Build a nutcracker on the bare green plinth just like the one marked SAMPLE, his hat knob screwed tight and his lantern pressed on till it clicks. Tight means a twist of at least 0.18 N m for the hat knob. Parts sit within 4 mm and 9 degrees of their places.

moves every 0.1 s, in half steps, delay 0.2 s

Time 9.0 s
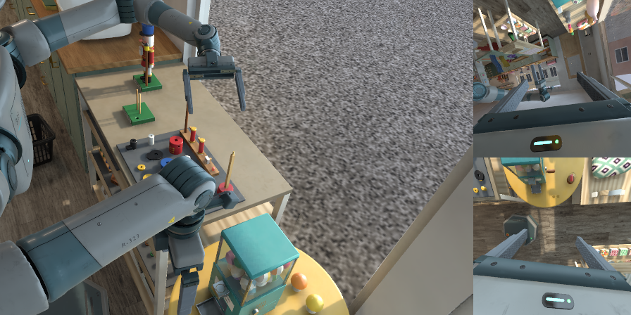C542 R494674350500600500533500406128e430606293 L509649462522520405598496521128e424638575

L556530639426436590500
L546560650427436593500
L531592654430436595500
L512622656435436595500
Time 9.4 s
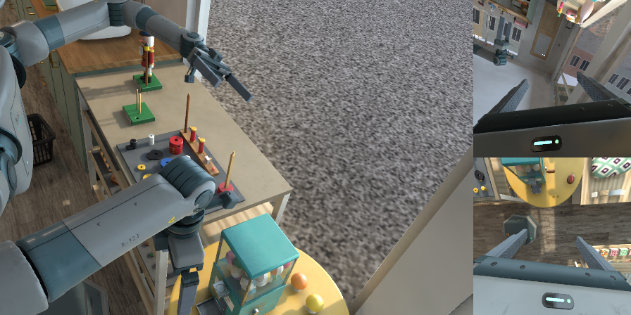C542 R494674350500600500533500406128e430606293 L519646479552499414573552544128e411648586

L489650651440436593500e421538537
L466674644446436591500
L441692636453438590500
L419698627461440588500
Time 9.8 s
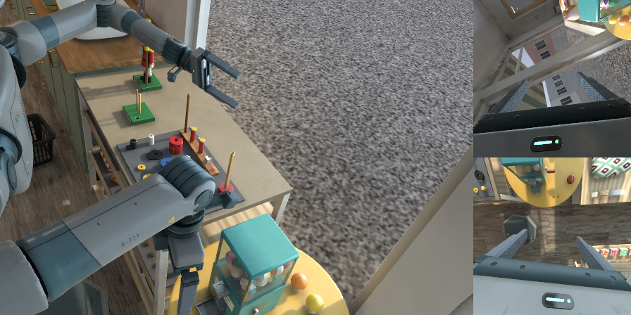C542 R494674350500600500533500406128e430606293 L524668511583511445502597523128e396655594

L397700616469444585500e437520518
L377696604478448581500
L361688594486450578500
L351672584492454574500
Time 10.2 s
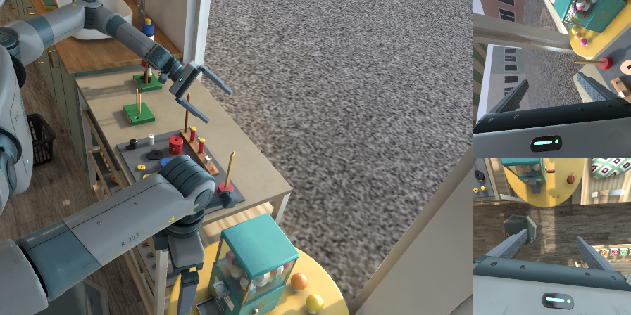C542 R494674350500600500533500406128e430606293 L511703534583547470448584486128e383661599

L344654574496460570500
L342636566498464566500
L344616558501468561500
L348598549503472557500
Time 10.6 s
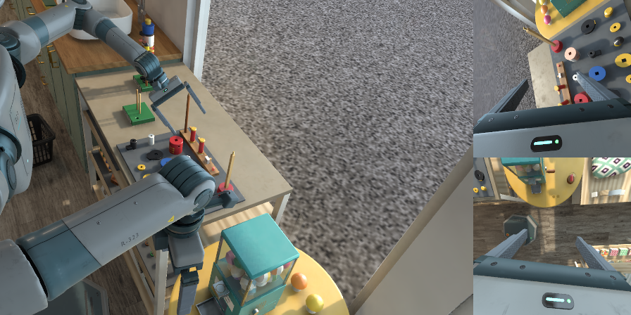C542 R494674350500600500533500406128e430606293 L485736550560579486424551460128e372664601

L356580542505476552500
L369564535504480547500
L383550529505484540500
L400538522503486535500
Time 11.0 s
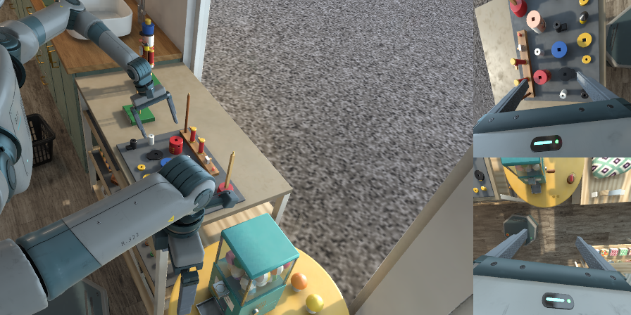C542 R494674350500600500533500406128e430606293 L460754559533594494419525446128e366665602

L416526516504490529500
L436518513503492521500
L452512507504494515500
L470506505502496510500
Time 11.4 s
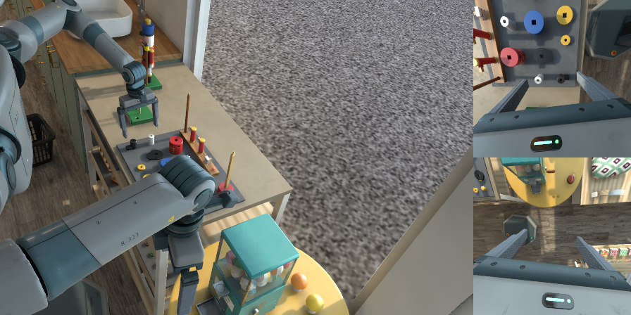C542 R494674350500600500533500406128e430606293 L438763564508600499422505438128e362666602

L486502502
hold
hold
hold
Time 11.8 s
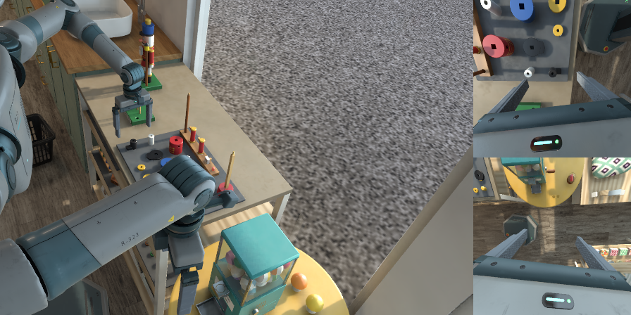C542 R494674350500600500533500406128e430606293 L431765565500600500424500435128e361666602

hold
hold
hold
L496496498
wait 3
L497510501500500500460
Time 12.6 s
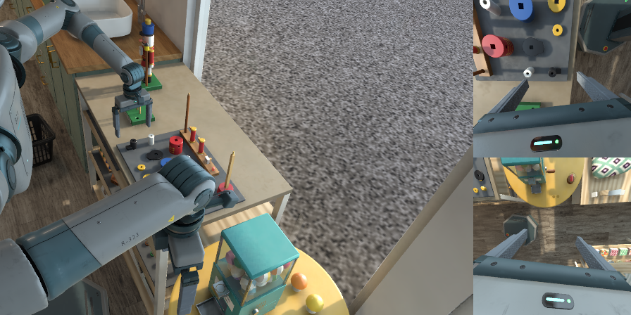C542 R494674350500600500533500406128e430606293 L431765565500600500424500435128e361666602

L499522502500500500460
L497540501500502500460
L500552500500502500460
L497550501
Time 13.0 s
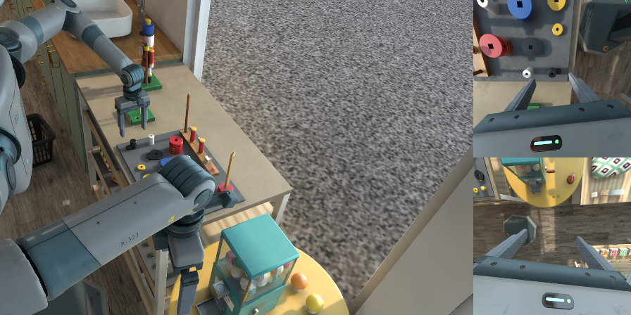C542 R494674350500600500533500406128e430606293 L431767565500600500424500435087e361667602

L498536499
L498518499
L498506499
hold
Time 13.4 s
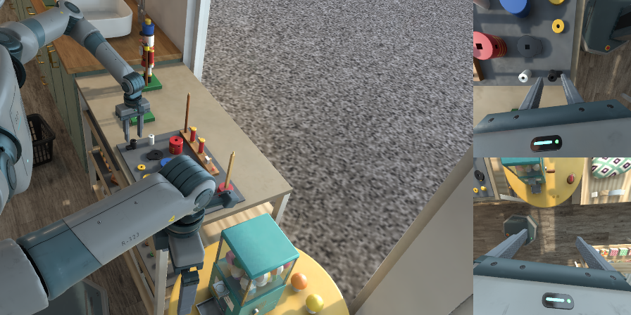C542 R494674350500600500533500406128e430606293 L431775565499600500423499436047e364670601

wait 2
L498506499
L498514499500498500500
L498526499
L498534499501498498500
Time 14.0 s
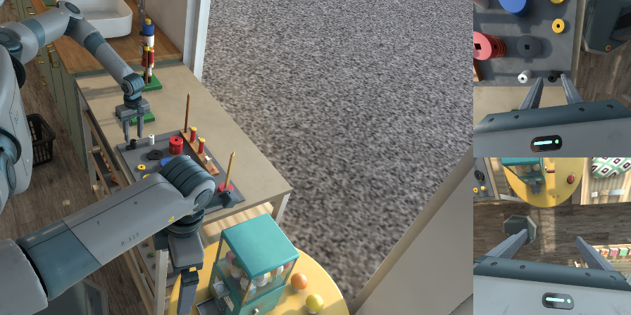C542 R494674350500600500533500406128e430606293 L431777565500600500423500436047e364671601

L498534499
L496526498
hold
L497504501
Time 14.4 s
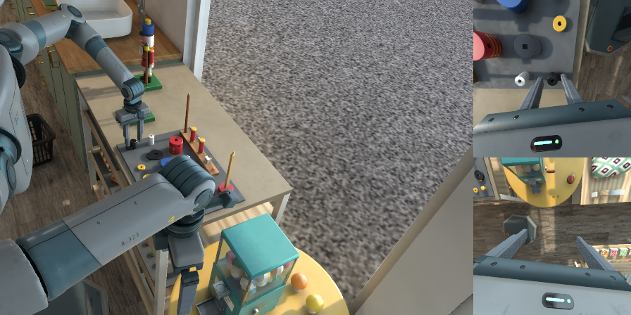C542 R494674350500600500533500406128e430606293 L431782565500600500424500435047e365674600

hold
L497498501500498500460
L498498499500498500460
L498498499500500500460
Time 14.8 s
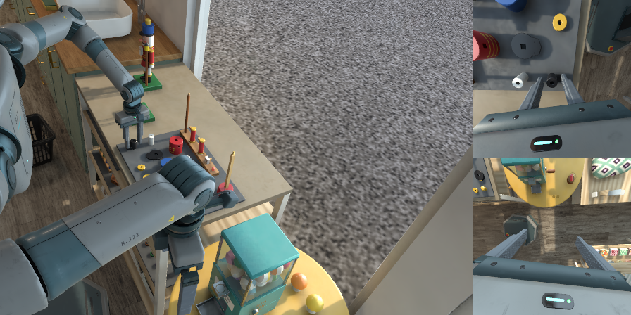C542 R494674350500600500533500406128e430606293 L431784565500600500424500435047e366674600

hold
hold
hold
L499488502
L497474505
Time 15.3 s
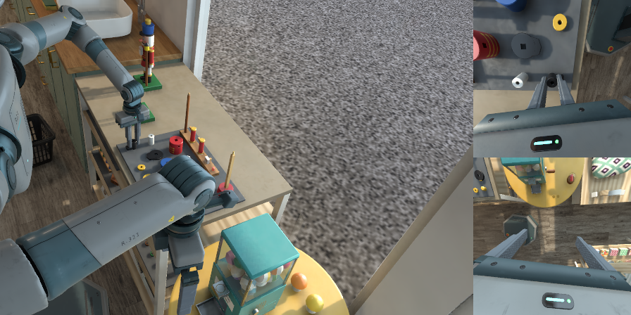C542 R494674350500600500533500406128e430606293 L431784565500600500424500435026e366674600

L495452520
L491436536
L488424561
L486418582
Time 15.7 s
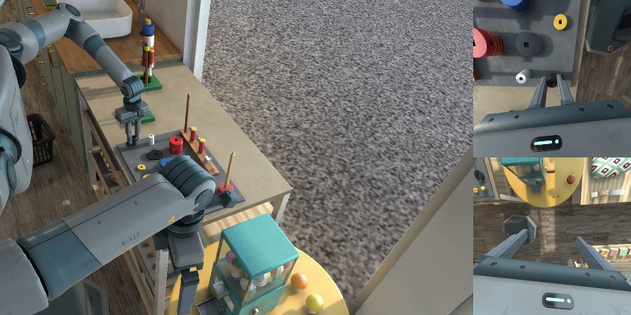C542 R494674350500600500533500406128e430606293 L431779567500600500424500435026e364673601

L482420598
L480426606
L478434612
L479442615
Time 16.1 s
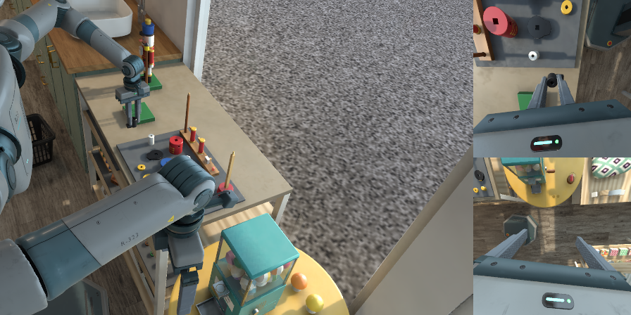C542 R494674350500600500533500406128e430606293 L428766580500600500424500435026e353665602

L480448617
L480450620
L485454620
L489460615
